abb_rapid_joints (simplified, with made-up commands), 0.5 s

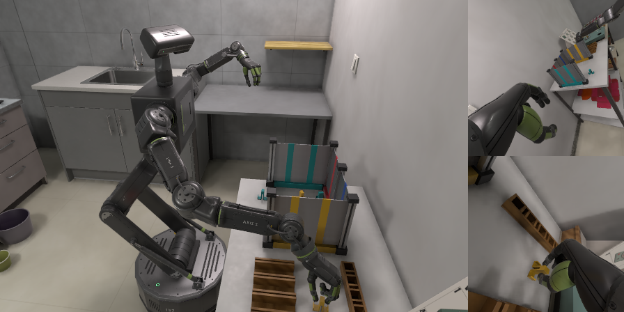R joints 53 50 -43 51 42 -51 1, 604 -576 43, -4 -34 -94, 99 -13 0, 6, tips 15 32 124, 16 62 125, 6 44 74, -10 40 66, -21 39 60. L joints 122 104 -92 102 131 -80 -44, 341 424 337, 22 -26 -94, -60 72 -35, 44, tips 15 -17 124, 23 -76 125, 6 -76 125, -10 -40 66, -21 -39 60. Torso joints 391. Base. Camera 427 -1115 793, -10 86 -50, 99 12 0
T_ROB_R: MoveAbsJ [52.7,50.1,-43.2,51.4,41.8,-50.8,0.5], v10, fine, tool0;
T_ROB_R: g_MoveTo 6.4;
T_ROB_R: Set_thumb [15.2,31.6,124.2];
T_ROB_R: Set_index [15.6,62.2,125.4];
T_ROB_R: Set_middle [6.2,43.7,74.2];
T_ROB_R: Set_ring [-9.8,40.3,65.8];
T_ROB_R: Set_little [-21.4,39.0,59.7];
T_ROB_L: MoveAbsJ [121.7,104.0,-91.8,102.4,130.7,-79.5,-43.9], v10, fine, tool0;
T_ROB_L: g_MoveTo 44.5;
T_ROB_L: Set_thumb [14.7,-16.6,123.9];
T_ROB_L: Set_index [23.3,-76.1,125.0];
T_ROB_L: Set_middle [6.0,-76.1,125.1];
T_ROB_L: Set_ring [-9.7,-39.9,65.6];
T_ROB_L: Set_little [-21.4,-39.2,59.5];
Set_torso [391.5];
Set_base [0.0,0.0,0.0];

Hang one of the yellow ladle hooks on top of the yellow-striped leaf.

T_ROB_R: MoveAbsJ [53.0,50.4,-43.1,51.8,42.1,-51.3,0.1], v10, fine, tool0;
T_ROB_R: g_MoveTo 0.6;
T_ROB_R: Set_thumb [15.2,35.5,124.2];
T_ROB_R: Set_index [16.1,56.1,125.4];
T_ROB_R: Set_middle [6.1,43.7,74.3];
T_ROB_R: Set_little [-20.9,38.8,59.2];
T_ROB_L: g_MoveTo 44.8;
T_ROB_L: Set_thumb [14.9,-16.3,123.9];
T_ROB_L: Set_index [23.3,-76.1,124.8];
T_ROB_L: Set_middle [6.0,-76.0,125.1];
T_ROB_L: Set_ring [-9.8,-39.9,65.2];
T_ROB_L: Set_little [-21.3,-39.2,59.6];
Set_base [-0.2,-0.2,0.0];
